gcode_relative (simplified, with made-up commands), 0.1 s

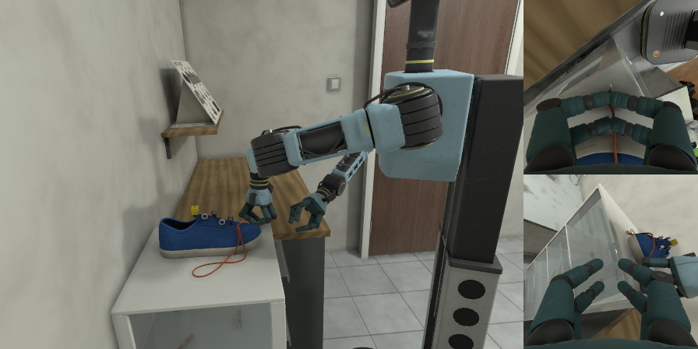R 356 -16 9, 36 88 -31, 63 2 78, 19, tips 19 -18 131, 19 18 131, -19 18 131, -19 -18 131. L 482 24 -1, 2 13 -99, -99 14 0, 0, tips 19 5 109, 19 -7 110, -19 -5 108, -19 5 108. Base. Camera 112 880 500, 36 -88 -33, -93 -36 -5

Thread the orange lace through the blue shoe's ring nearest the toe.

T2 G91 G1 X0.0 Y-0.4 Z0.5
T2 M100 (thumb) 0.0 2.0 1.5
T2 M100 (index) 0.0 -3.5 2.5
T2 M100 (middle) 0.0 -3.5 2.4
T2 M100 (ring) 0.0 4.4 2.4
